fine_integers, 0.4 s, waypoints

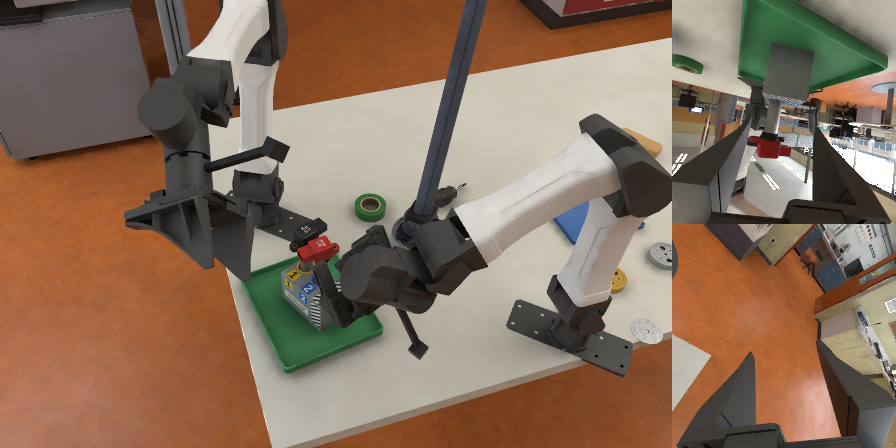R 411 -101 337, 74 54 -40, 56 -15 82, 75. L 234 -37 117, -29 -80 -53, 94 -35 0, 75. Camera 765 219 895, -61 -31 -73, -46 89 1
41105,-10059,33652,15792,18579,15445,7458,23441,-3681,11663,19273,13341,-10684,7487

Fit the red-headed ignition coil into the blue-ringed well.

41067,-9974,33569,15774,18643,15465,7458,23978,-1626,15562,19284,13332,-10743,7438
